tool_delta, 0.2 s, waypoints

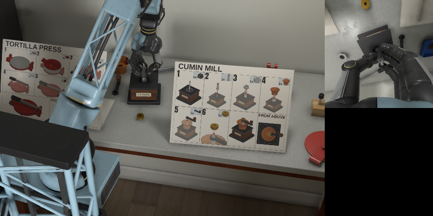R -74 1102 1587, -10 99 5, -92 -11 37, 13, tips 0 -16 175, 30 11 177, 0 21 179, -30 11 177. Camera 1237, 0 63 77, 100 0 0

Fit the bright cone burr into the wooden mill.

R501499501500500500499t500501500i500500500m500501500r500500499
